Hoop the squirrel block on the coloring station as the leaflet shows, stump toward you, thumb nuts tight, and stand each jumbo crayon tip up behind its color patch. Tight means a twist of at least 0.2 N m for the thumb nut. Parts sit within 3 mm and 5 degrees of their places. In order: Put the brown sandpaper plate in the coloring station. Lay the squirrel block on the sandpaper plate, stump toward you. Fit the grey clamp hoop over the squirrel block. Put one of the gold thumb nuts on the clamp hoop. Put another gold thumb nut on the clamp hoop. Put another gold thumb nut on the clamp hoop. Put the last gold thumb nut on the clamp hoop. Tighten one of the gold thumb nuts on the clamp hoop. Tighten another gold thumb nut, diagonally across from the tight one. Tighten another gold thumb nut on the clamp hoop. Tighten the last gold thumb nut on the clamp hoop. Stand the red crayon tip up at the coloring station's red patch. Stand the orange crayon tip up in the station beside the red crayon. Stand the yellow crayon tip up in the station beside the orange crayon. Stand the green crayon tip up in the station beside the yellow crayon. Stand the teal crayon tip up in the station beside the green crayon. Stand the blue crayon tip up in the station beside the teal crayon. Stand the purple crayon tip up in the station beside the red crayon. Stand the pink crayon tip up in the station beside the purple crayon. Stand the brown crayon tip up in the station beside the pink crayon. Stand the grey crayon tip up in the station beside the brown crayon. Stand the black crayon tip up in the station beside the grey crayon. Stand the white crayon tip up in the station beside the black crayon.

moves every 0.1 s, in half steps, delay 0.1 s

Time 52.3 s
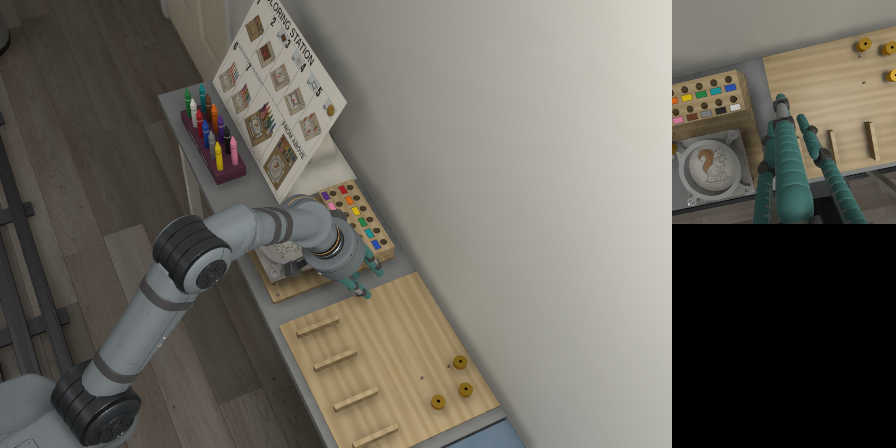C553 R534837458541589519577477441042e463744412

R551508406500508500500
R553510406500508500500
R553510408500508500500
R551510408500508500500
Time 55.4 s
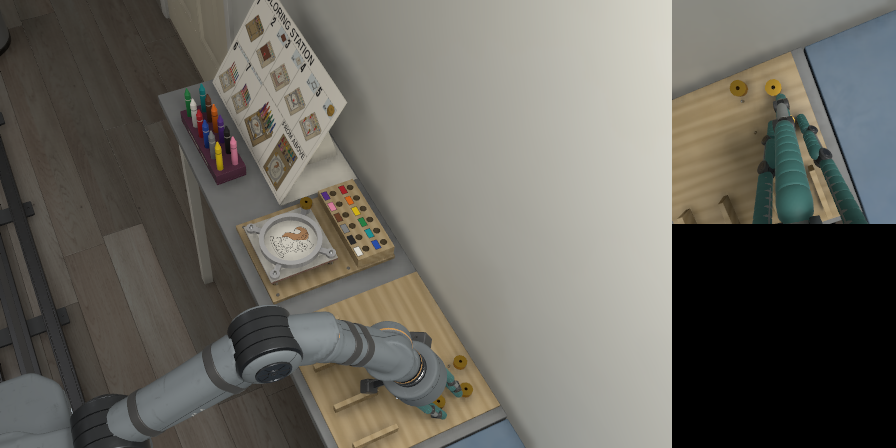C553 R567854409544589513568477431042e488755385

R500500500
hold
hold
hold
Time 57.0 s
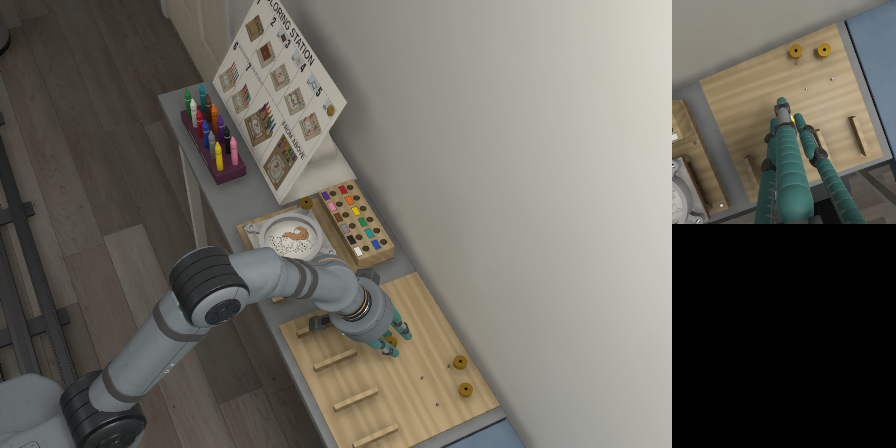C553 R540840437544589514568477430030e464740404

R421490581
R421490581
R422490579500502500500
R423492581
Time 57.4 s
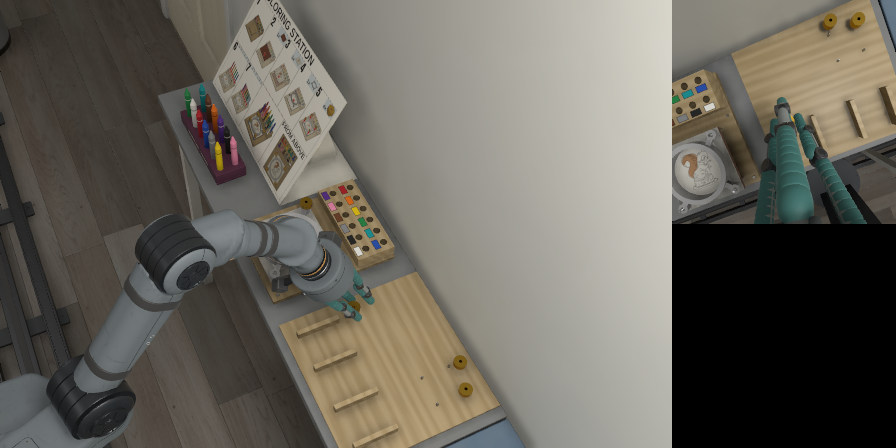C553 R525838452544589513567477430030e455739412

R423494581e440504554
R420494579498502500500e442506554
R420492579
R423494581
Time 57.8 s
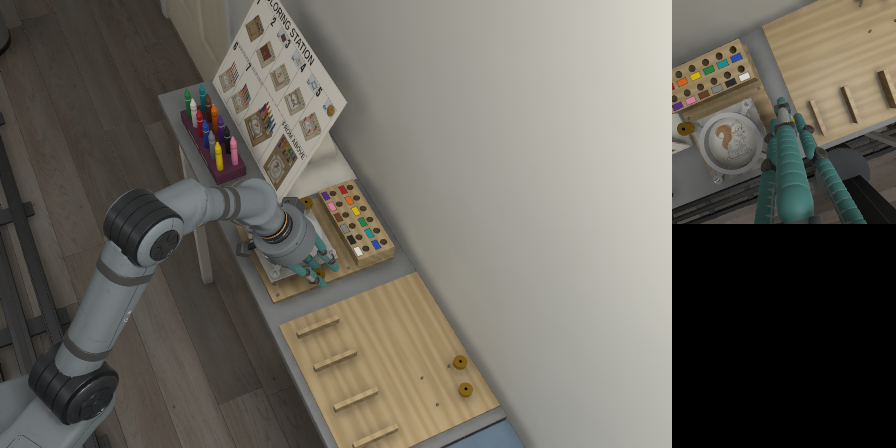C553 R508836470544589512566477429030e443739424

R423498581
R419500581502500500500
R421502581
R424508576
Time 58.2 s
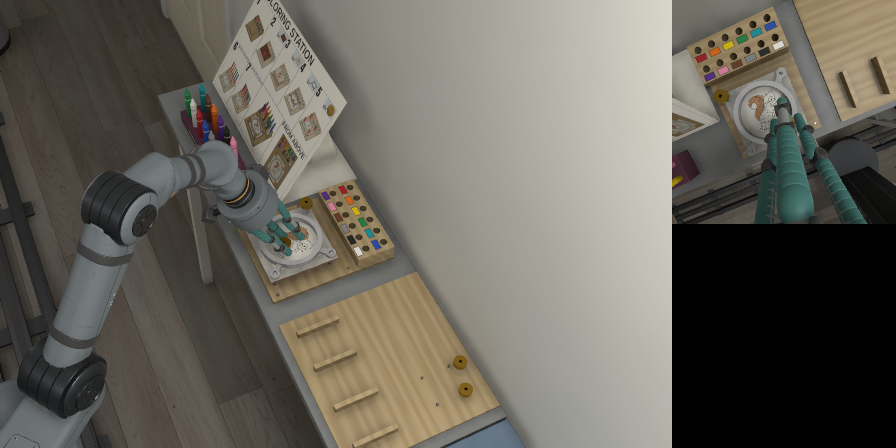C553 R491835487544589512566477428030e432742434

R432514570
R452520550
R469520531
R486512514502500500500
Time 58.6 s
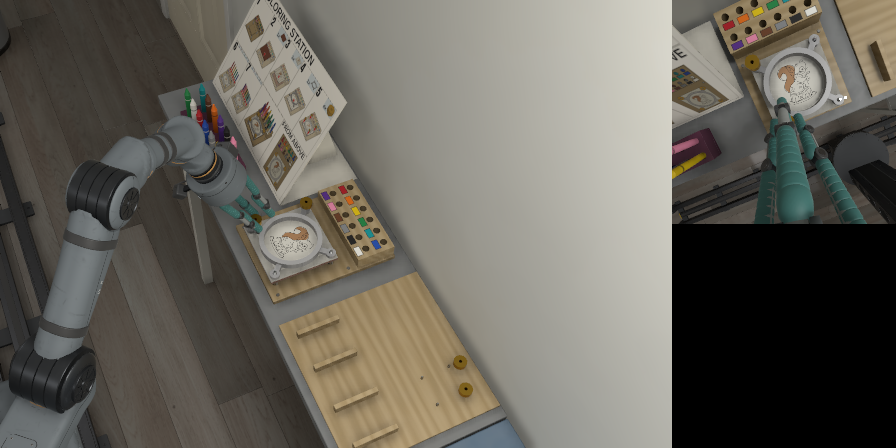C553 R476839503544589512566477428030e424749445

hold
hold
hold
hold
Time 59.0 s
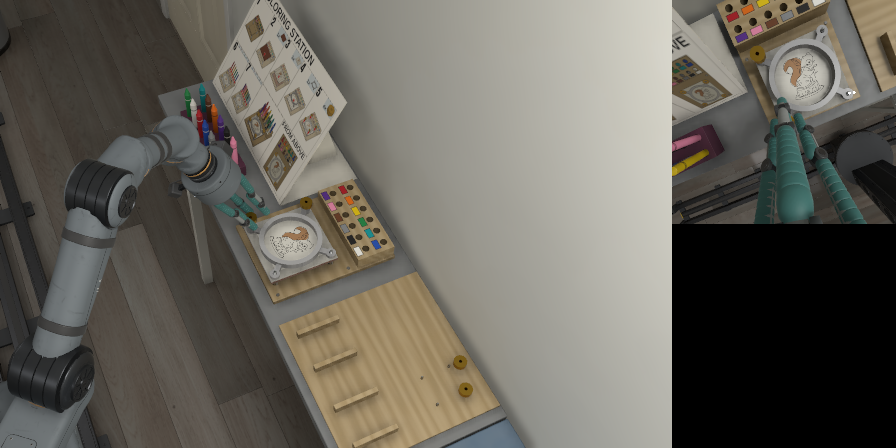C553 R475840504544589512566477428030e423749445

hold
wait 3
R500500500498502500500
hold
R498500500500500500500
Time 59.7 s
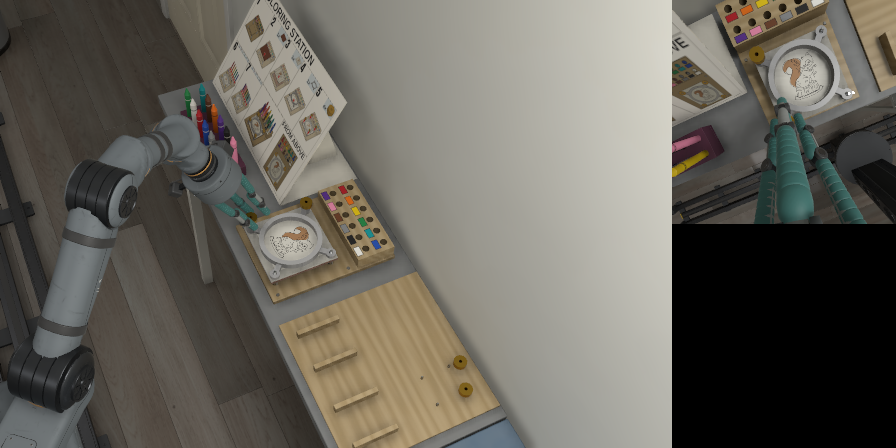C553 R476840504544589511565477428030e423749445

hold
R500500498
hold
R500504500496500498500
